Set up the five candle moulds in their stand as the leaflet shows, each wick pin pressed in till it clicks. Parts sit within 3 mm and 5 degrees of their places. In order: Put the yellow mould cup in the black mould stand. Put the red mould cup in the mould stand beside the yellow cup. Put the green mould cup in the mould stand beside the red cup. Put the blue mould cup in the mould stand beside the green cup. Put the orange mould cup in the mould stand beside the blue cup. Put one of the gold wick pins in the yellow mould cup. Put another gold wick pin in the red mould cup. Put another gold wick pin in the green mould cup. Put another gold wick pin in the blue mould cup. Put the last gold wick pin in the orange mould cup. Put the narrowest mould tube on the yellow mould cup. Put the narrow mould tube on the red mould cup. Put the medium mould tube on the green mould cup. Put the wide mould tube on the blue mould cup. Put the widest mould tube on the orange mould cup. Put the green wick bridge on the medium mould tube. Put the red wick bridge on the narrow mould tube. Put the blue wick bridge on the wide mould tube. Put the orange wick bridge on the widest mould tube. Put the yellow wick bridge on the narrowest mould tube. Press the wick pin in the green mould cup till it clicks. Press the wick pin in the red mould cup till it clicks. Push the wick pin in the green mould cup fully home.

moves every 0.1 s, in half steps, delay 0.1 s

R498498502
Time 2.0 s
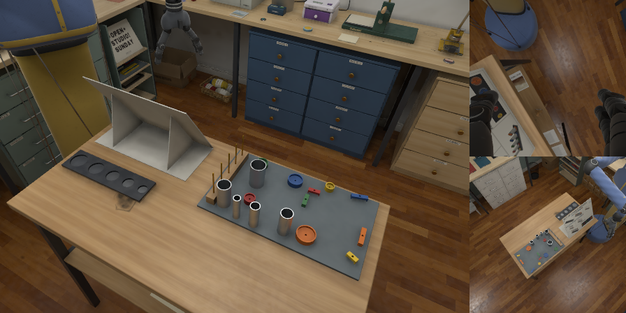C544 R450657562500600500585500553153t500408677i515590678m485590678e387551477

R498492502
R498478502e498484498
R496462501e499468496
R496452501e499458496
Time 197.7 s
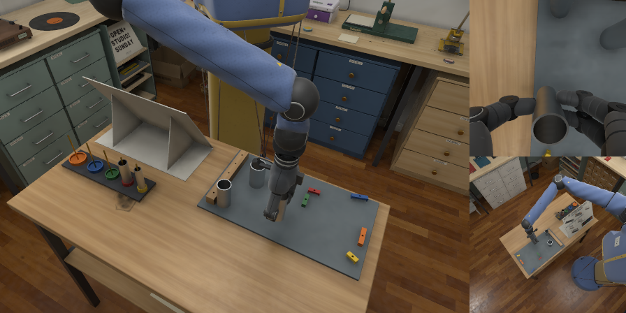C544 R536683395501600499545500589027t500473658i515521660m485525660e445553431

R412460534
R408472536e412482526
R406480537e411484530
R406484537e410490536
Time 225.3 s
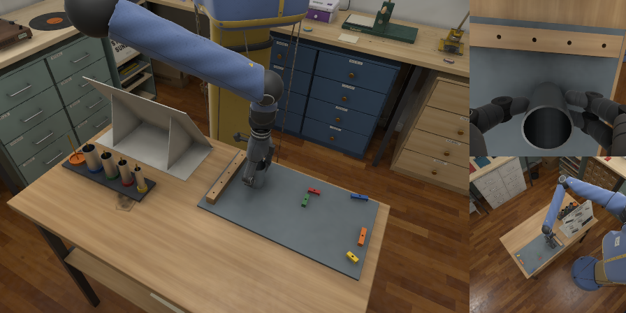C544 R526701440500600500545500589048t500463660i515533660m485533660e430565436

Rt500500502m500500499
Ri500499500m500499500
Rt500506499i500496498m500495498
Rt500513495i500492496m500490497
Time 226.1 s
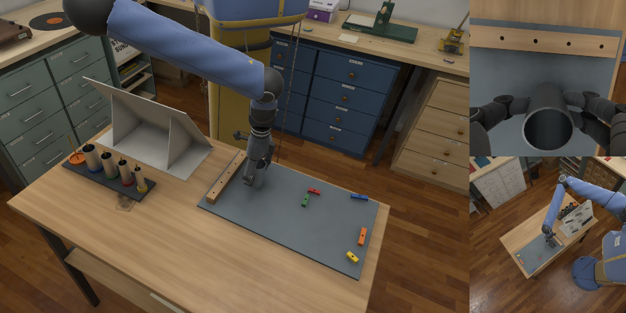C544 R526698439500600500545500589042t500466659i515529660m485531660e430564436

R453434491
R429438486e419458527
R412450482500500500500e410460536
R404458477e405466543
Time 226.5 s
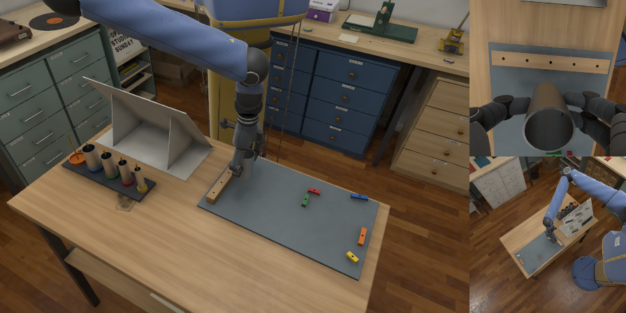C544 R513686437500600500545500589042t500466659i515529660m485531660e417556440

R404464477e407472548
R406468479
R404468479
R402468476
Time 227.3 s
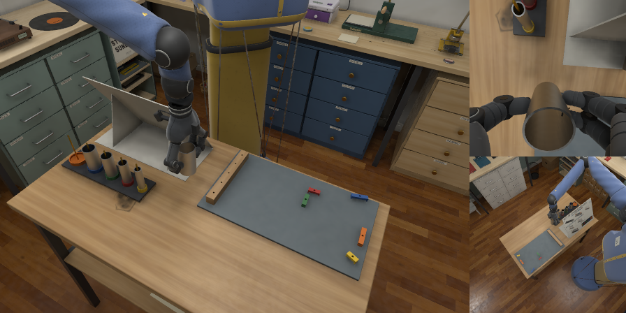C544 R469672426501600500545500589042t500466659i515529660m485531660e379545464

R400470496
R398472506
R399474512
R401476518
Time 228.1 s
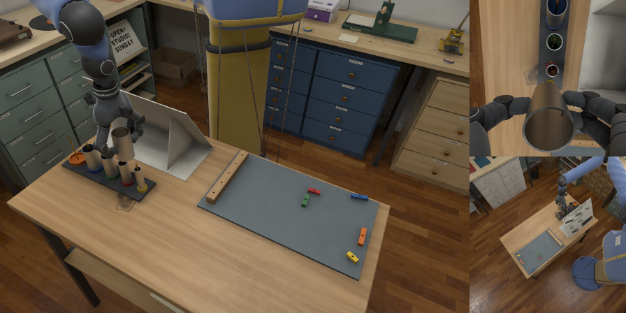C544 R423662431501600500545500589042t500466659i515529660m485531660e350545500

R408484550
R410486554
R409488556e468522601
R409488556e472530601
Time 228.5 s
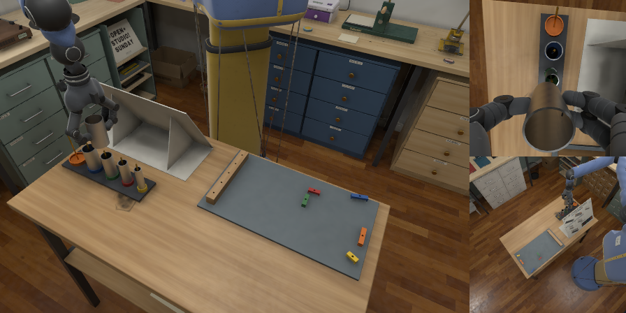C544 R402659442501600500545500589042t500466659i515529660m485531660e339548523

R412488554
R412490554
R414498555
R418510551e491520581
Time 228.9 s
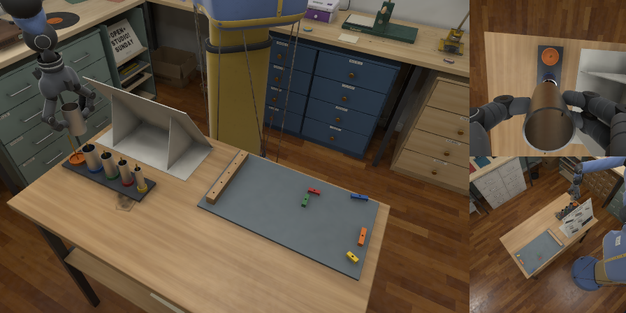C544 R381658454501600500545500589042t500466659i515529660m485531660e334554546

R427524544
R453534530e497498534
R478538515e499482506
R495522505e498482500
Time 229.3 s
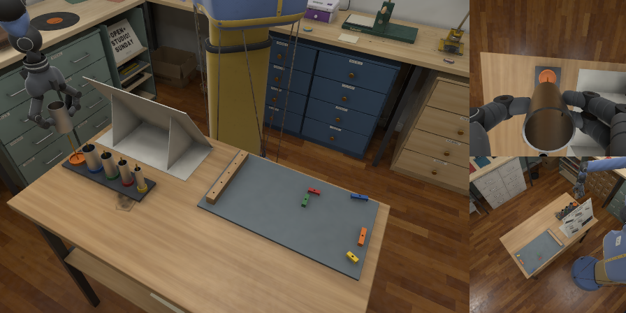C544 R368664462501600500545499589042t500466659i515529660m485531660e332556560

Re500492500
hold
hold
R501510504502500498500
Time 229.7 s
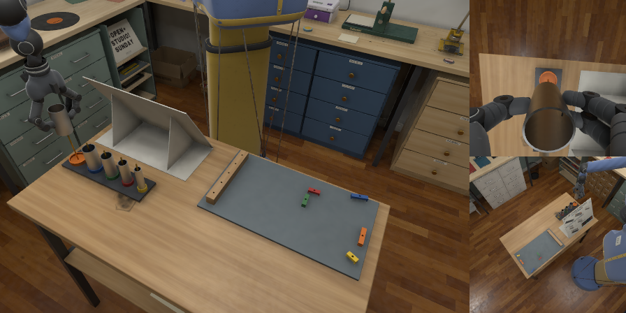C544 R367666462500600500545500589042t500466659i515529660m485531660e332554560

R504516501505500497500e501488476
R504524499e502480470
R504530499502500498500e501484478
R502544502e501492478
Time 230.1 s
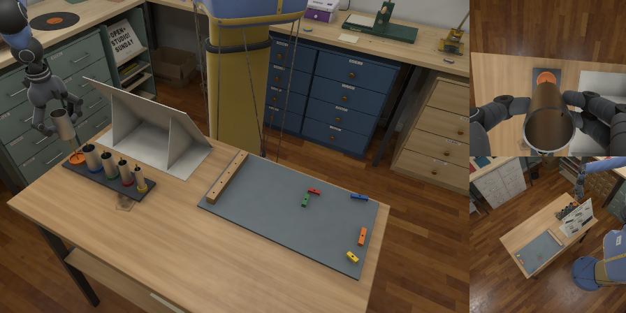C544 R368671462502600503545496589042t500466659i515529660m485531660e332551556

R502560502e503502476
R501568504
R502566502
R502556502
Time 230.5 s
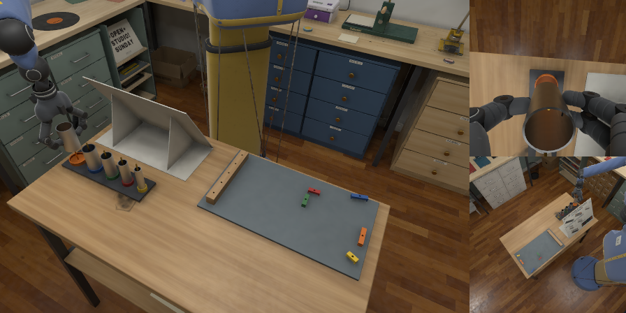C544 R368686461502600504545495589042t500466659i515529660m485531660e333550550

R502540502
R501518504
hold
hold
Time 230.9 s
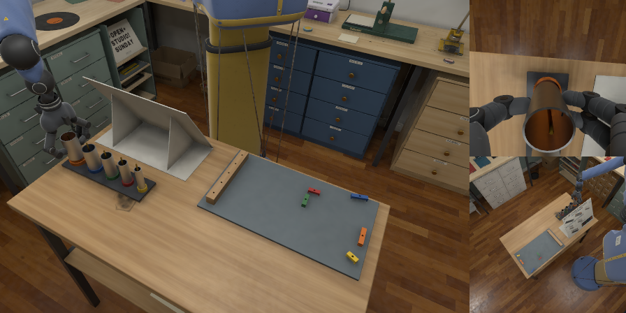C544 R368694461502600504545496589042t500466659i515529660m485531660e334550545

R502496502
hold
R506502501501500504500
R508506501503500508500
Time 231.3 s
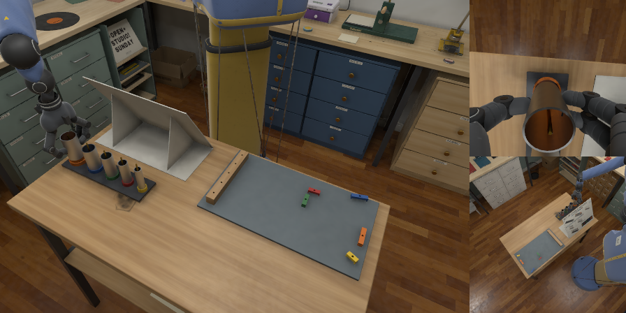C544 R368694462502600503545496589042t500466659i515529660m485531660e334550545

R508506501505500511500
R504504501505500511500
R502504502
R502504502
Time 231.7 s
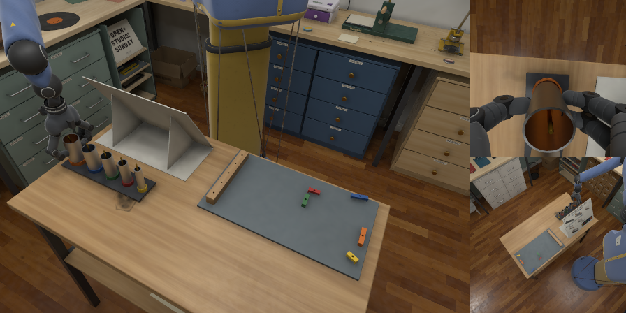C544 R369696461495600506545497589042t500466659i515529660m485531660e335550539

R504502503
R506500503498500498500
R506502501499500496500
R504502501497500494500
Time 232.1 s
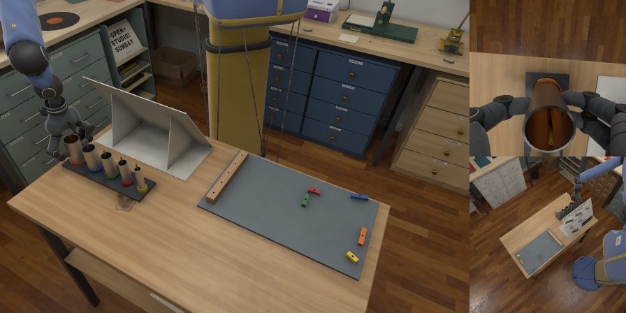C544 R369697461496600506545497589042t500466659i515529660m485531659e335550538

R502504502497500494500
R499508504497500494500
R499510504497500494500
R499512504497500495500
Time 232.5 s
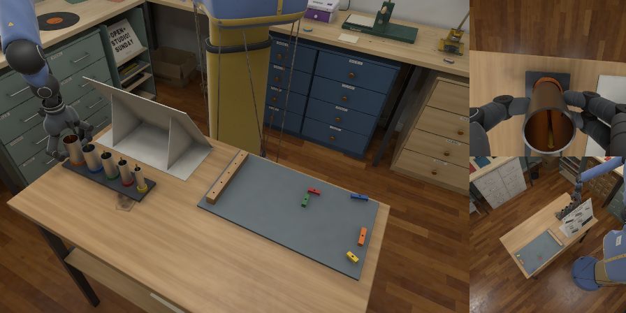C544 R369697461501600504545496589042t500466658i515529659m485531659e334550541

hold
hold
hold
R504498503
R504488503
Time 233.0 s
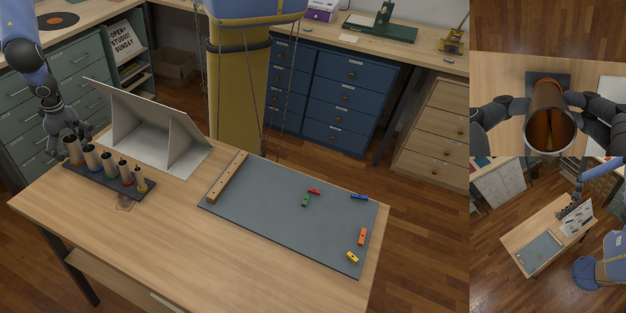C544 R368698461502600502545497589042t500466658i515529659m485531659e334550543

R504480503e499504508
R504476503e499506510
R501482504
hold
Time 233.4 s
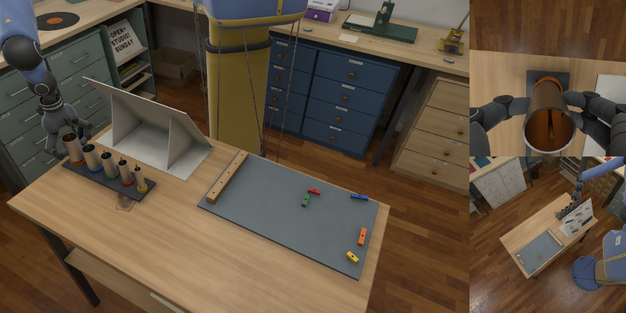C544 R369695461502600502545497589042t500466658i515529659m485531659e334551546

hold
hold
R502502502505500505500
R502504502509500511500
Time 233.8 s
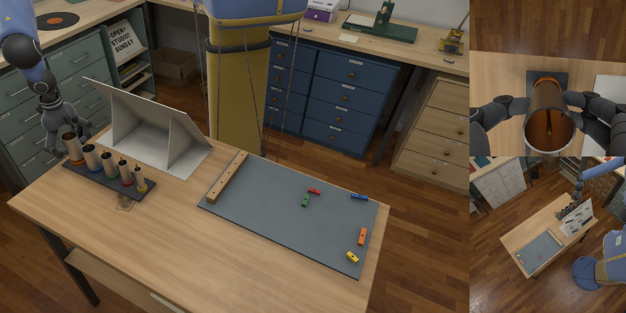C544 R368694461502600503545497589042t500466658i515529659m485531659e334550546

R502504500507500511500
R504506503505500509500
R503504505503500506500
R502502502
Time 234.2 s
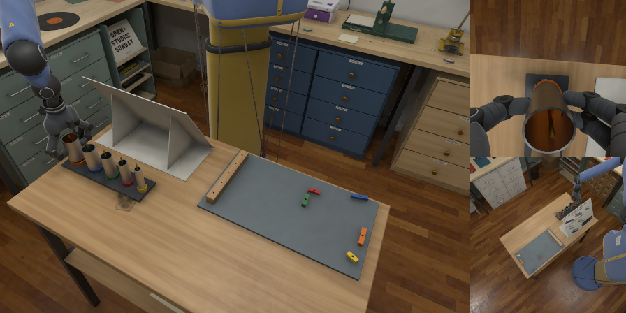C544 R368696462495600508546495589042t500466658i515529659m485531659e335550538

R502502502500500500500
R504500503498500498500
R506498501497500495500
R506498501497500494500
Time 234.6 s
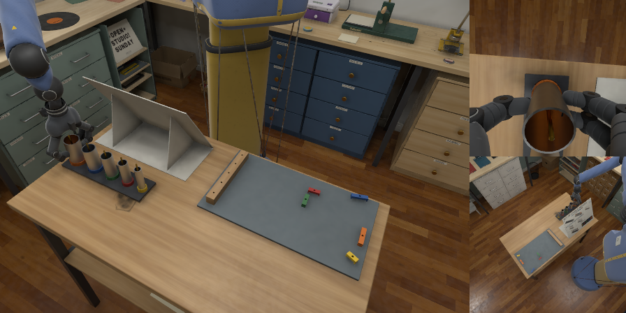C544 R369697462495600508546495589042t500466658i515529659m485531659e335550537

R502500502497500494500
R497502504495500493500
R497504504495500493500
R497504506497500495500
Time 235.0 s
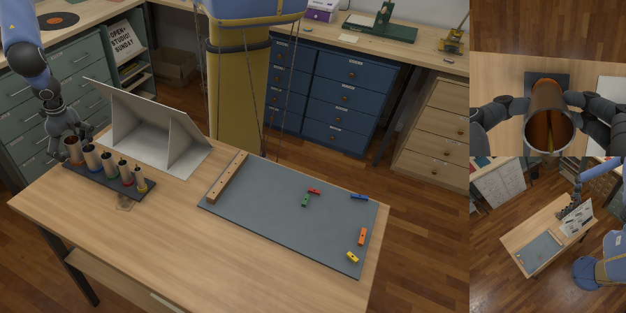C544 R369698461499600505545496589042t500466658i515529659m485531659e335550540

hold
R500498502498500498500
hold
R501496504500500500500
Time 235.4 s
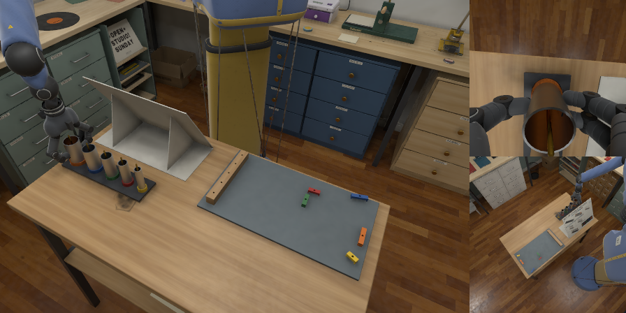C544 R368699462502600504545496589042t500466658i515529659m485531659e334550542

R501498504t500511496i500491497m500490497
R502498502t500504499i500497499m500496499
Rt500499500i500501500m500501500
Rt500498500i500502500m500502500
Rt500497501i500503500m500503501
Rt500497502i500504502m500504504
R502496502t500495507i500506506m500503506
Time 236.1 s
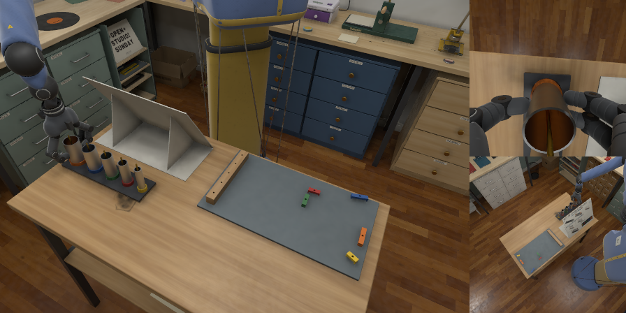C544 R368699462502600504545496589047t500463658i515532660m485533660e334550542

Rt500497506i500507507m500505506
Rm500503504
Ri500502502
hold
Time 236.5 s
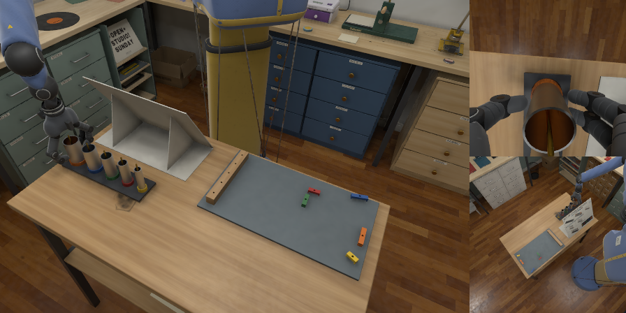C544 R368699462502600504545496589058t500459665i515539666m485539666e334550542

Rt500501500
Rt500500499
Rt500500499
R502494502t500499500
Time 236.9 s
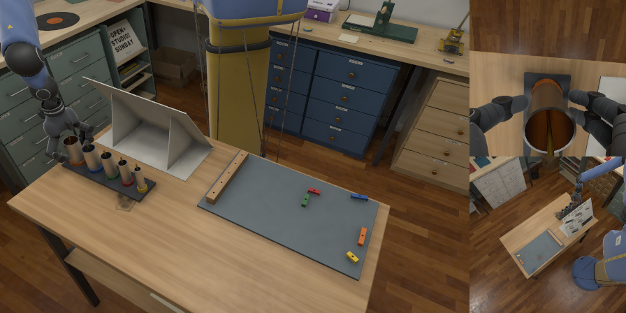C544 R368699462502600504545496589057t500460665i515539667m485539667e334550542

R502478502
R501462504t500500501
R502452502
R504446503
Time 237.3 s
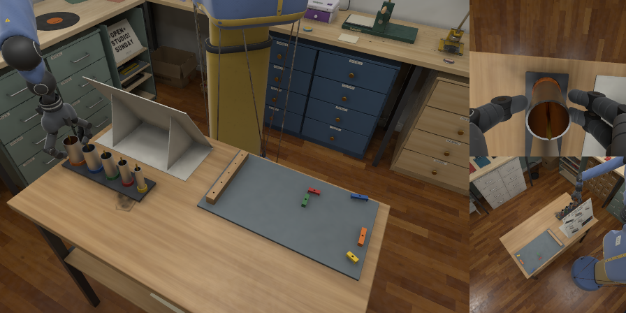C544 R368694462502600504545496589058t500459665i515539667m485539667e334550545

R506432501e497506524
R513420496e497508522
R538422485502506500500
R564434475502510500500
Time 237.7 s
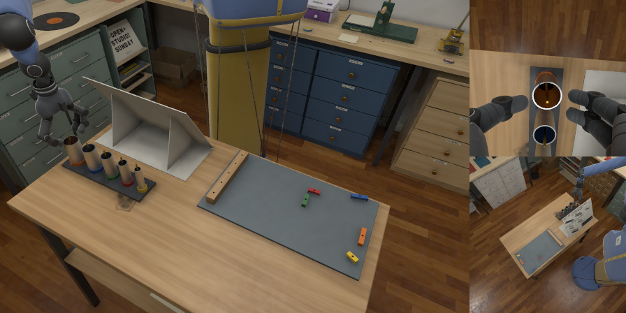C544 R370679461502600503546496589057t500460666i515539667m485539667e333550551

R584456463502514500500
R595476459502516500500
R597490457502516500500
R597496459500518500500
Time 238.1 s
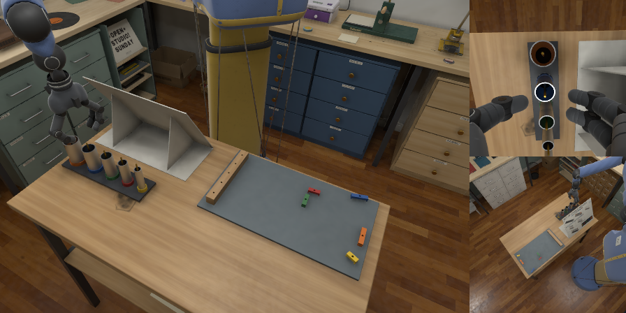C544 R389671452502600503556496583057t500460666i515539667m485539667e335549540

R596500461500520500500
R596500463500520500500
R596502461500520500500
R597502459500522500500e537494408
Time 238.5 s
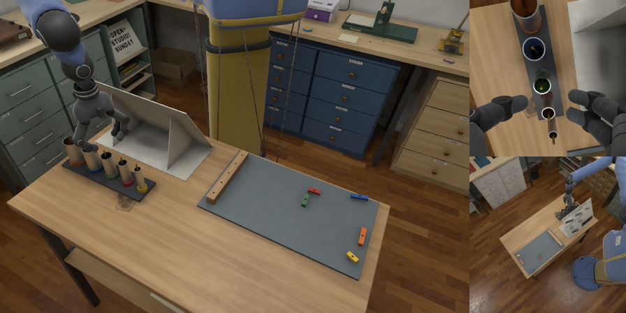C544 R410671443502600503568496574057t500460666i515539667m485539667e341548519

R597502459498524500500e543492409
R594500461498524500500
R594502465500524500500
R598504465500526500500
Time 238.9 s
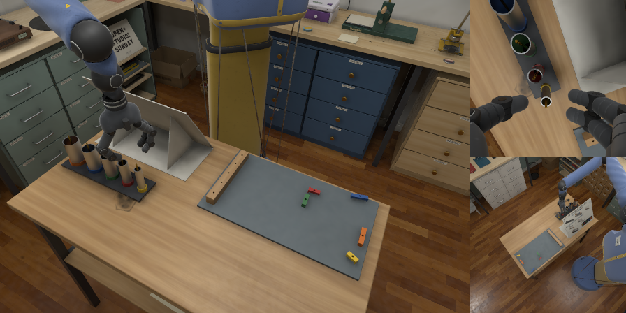C544 R431673433502600503580497560057t500460666i515539667m485539667e351547498

R599504467498526500500
R599504469498526500500e561502422
R600506476500526500500e563502426
R600506478498526500500e566506428
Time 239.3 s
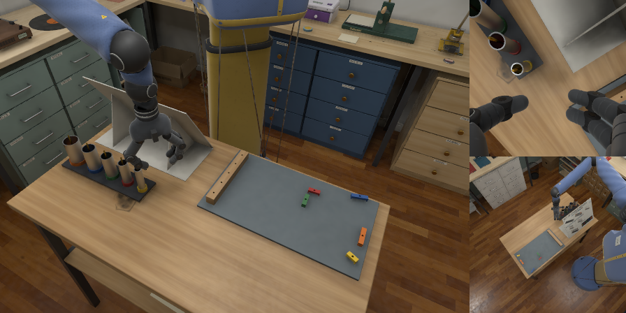C544 R453675425501600502591498542057t500460666i515539667m485539667e365547478

R601508482498526500500
R603508486500526500500
R603508488500526500500
R604510492498526500500e577518442
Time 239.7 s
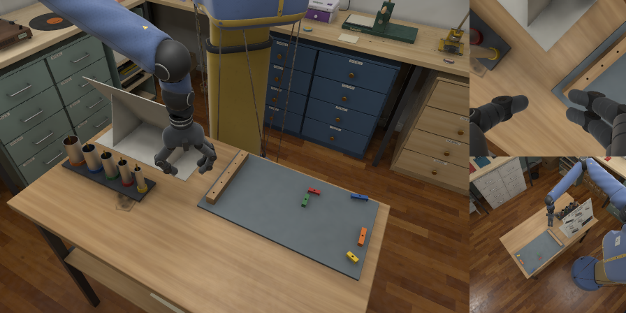C544 R475677421501600502597499522057t500460666i515539667m485539667e381549462

R605510497498526500500e576514446
R605512500498526500500e580516449
R603514502498526500500e581520453
R603512502500524500500
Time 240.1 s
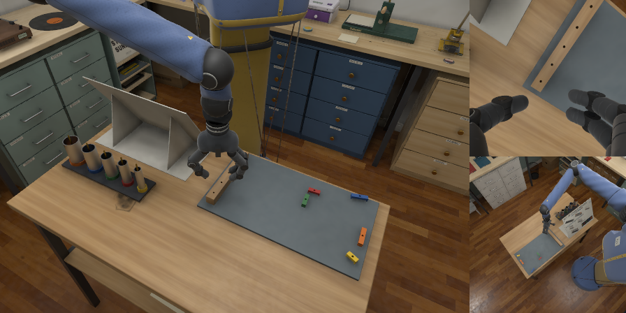C544 R499681420501600501600499502057t500460666i515539667m485539667e400552449

R602512504500522500500
R602514504498522500500
R602514504498522500500e587524468
R604512504498522500500e591520470
